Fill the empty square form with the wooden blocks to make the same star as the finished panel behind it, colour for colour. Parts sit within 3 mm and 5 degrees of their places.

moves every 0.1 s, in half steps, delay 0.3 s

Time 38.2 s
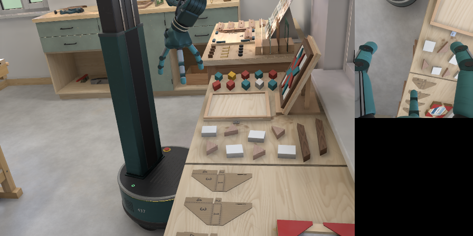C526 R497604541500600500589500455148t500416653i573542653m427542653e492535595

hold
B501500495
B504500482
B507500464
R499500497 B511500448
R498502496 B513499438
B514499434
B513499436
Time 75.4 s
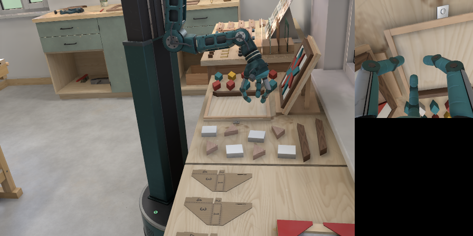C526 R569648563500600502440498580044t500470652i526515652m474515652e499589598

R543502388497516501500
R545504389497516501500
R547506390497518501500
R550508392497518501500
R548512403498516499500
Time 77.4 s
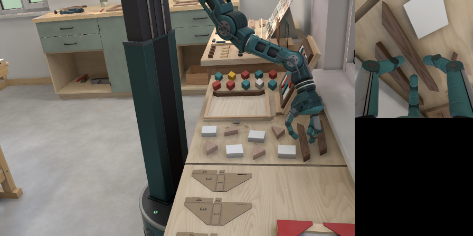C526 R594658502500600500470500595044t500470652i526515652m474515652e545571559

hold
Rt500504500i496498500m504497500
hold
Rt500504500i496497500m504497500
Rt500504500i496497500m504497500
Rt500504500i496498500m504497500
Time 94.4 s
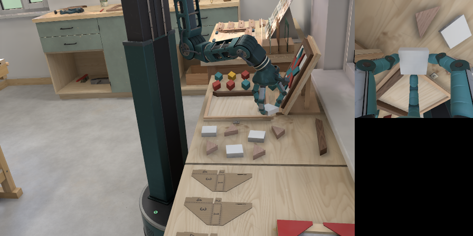C526 R570646550499600499401498486052t500461652i533519652m477514650e506596596

R490508619503446502500
R490510605503452502500
R493512586503460499500
R496514562503472499500
R496516540502482501500
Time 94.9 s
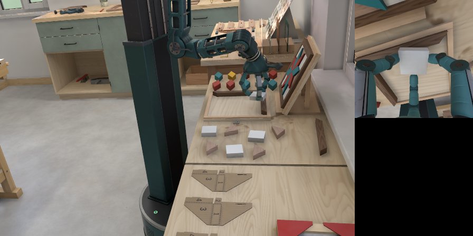C526 R567647582498600499421498439052t500461652i533519652m477514650e494595600

R499510521502490501500
hold
hold
hold
R499506497503500499500
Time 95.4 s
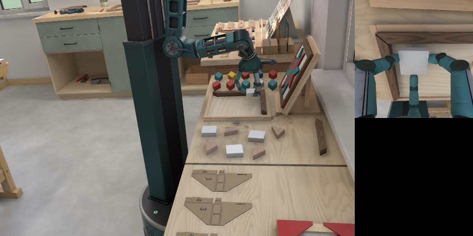C526 R566650595498600499435498424052t500461652i533519652m477514650e492594599

R498512496
R499518497501500498500
R501522498
R503522499
R506518499
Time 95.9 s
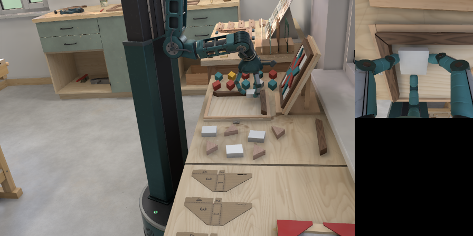C526 R566652594498600501435499424052t500461652i533519652m477514650e492594599

R506510499
R506506499
hold
hold
hold
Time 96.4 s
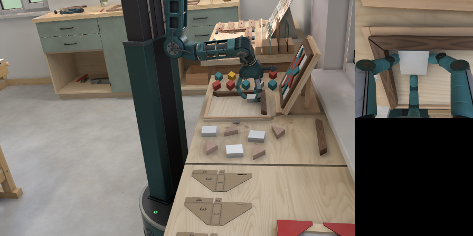C526 R567656594499600501435500424052t500461652i533519652m477514650e493595599

Rt500504499i496497499
Rt500501500i499500500
Rt500499500i501500500m499501500
Rt500498500i501501500m498501500
Rt500498500i502501500m497502500
Rt500497500i502501500m497502500
Rt500496500i504502500m491505501
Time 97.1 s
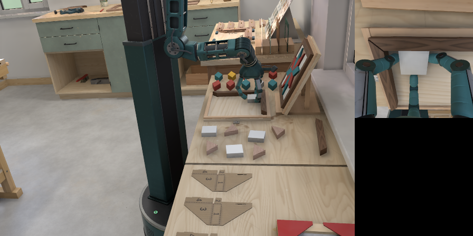C526 R567657594499600501435500424055t500460653i534520652m476514650e493595599

Rt500497500i503502500m490506502
Rt500499500i501501500m491505502
Rt500501500
R496498500504500500500m497502500
R488496500514500497500
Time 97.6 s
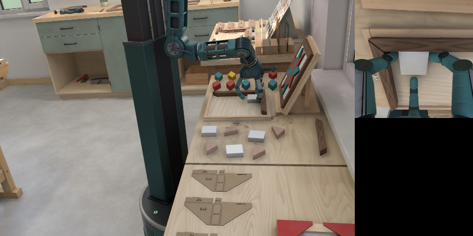C526 R567657594499600501435500424068t500456653i538522652m465520652e493595599

R480492501522500495500
R473488502529500495500
R482490510527500496500
R499496523
R509498527503498499500
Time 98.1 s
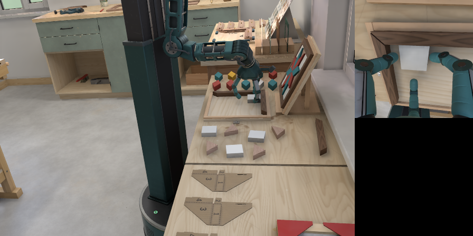C526 R563655594502599516435513425070t500457653i538522652m462522652e492594602

R511500524
R508500517
R505500510
R501496506
R501490503
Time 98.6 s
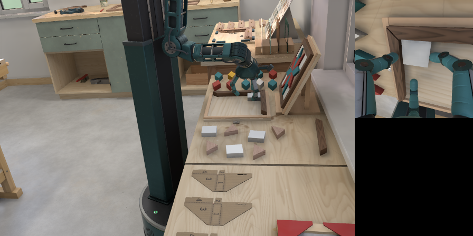C526 R564654600503598522436518425070t500457653i538522652m462522652e492594601

R500484500
R500480500
R500484500
hold
hold
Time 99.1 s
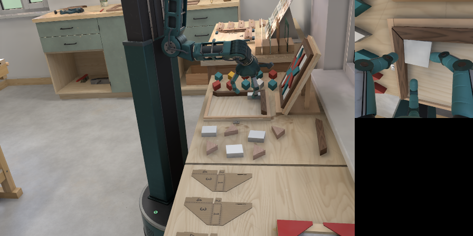C526 R565651601503598522436519425070t500457653i538522652m462522652e491594601

R500500500
hold
R504496505t500506500i495497500m504498500
R513492513t500511500i491495500m509495500
R526488526497500501500t500512500i490494500m510494500
R541486543493500500500t500505500i496498500m508495500
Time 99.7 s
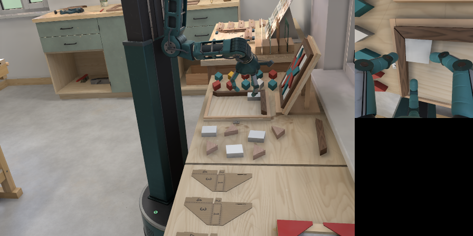C526 R565650602503598522436519425068t500458653i537521652m463521652e491594601

R557486563491500496500t500504500i496498500m504498500
R571486579490500494500
R579486584487502491500t500506498i493496498m504497498
R583486582484504488500t500501500i499500500m500500501
R590486574487504482500t500499500i500500501m500500501
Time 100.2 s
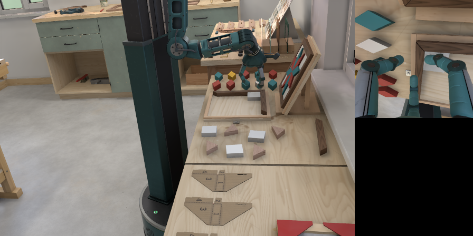C526 R578646615505599515436514424046t500470653i528516652m473516652e498595595

R595488563491506477500
R602494549495506475500
R607502533497504475500
R613510525497500475500
R613518525495494478500
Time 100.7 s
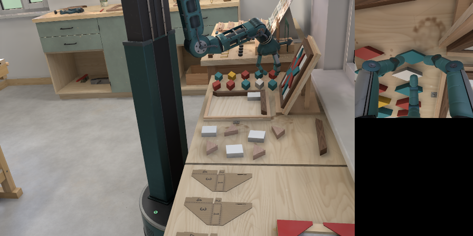C526 R604643634521598503435516425044t500470652i526515653m473515653e517595598

R601520524492490483500
R584522525490490489500
R561522520490490494500
R539518513492492497500
R522512507495496497500
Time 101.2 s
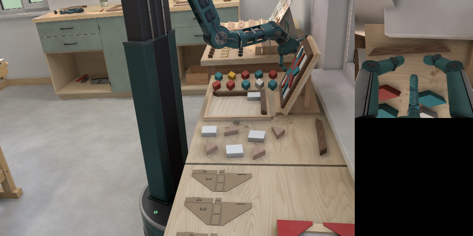C526 R632648641537593499443522421044t500470652i526515653m474515653e539589606

R509506501
hold
hold
hold
R500516500
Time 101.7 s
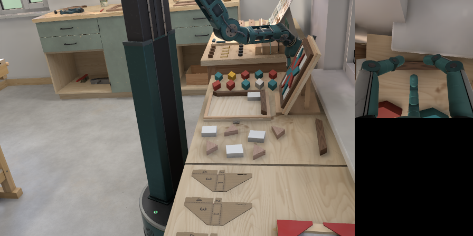C526 R638650643539592496446520418044t500470652i526515653m474515653e545585609

R500530500
R499534502
R497530501
R493518500
R488504500
R480500501
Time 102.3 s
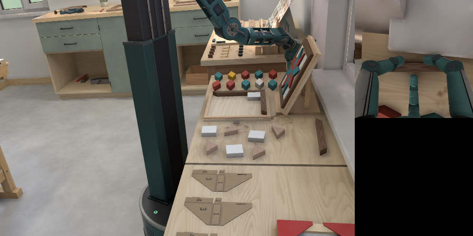C526 R638657643539592497446520418044t500470652i526515653m474515653e548584610

R475500503
R473500502i500500499
R473500502
R475500503
R475500503
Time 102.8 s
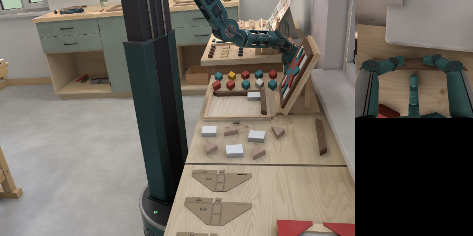C526 R633658644539592497446520418044t500470652i526515653m474515653e542587608

R477500502
R485502502501500506500
R497500501503500525500
R508498498504500545500
R515498498504498553500
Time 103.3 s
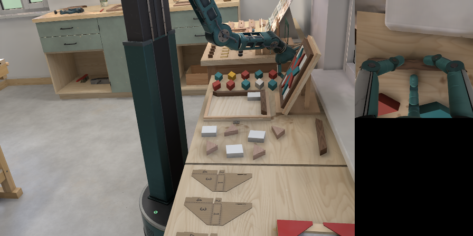C526 R626658644539592497446520418044t500470652i526515652m474515653e536590607

R513500499503500547500
R506498499502500530500
hold
hold
R500498500
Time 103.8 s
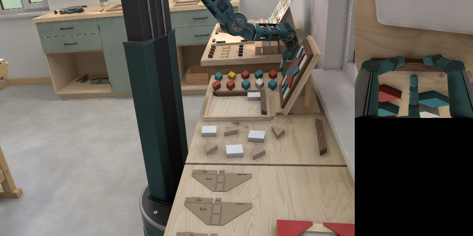C526 R627658644502600500442501418044t500470652i526515652m474515653e558577611

hold
hold
hold
hold
R502504501500502500500
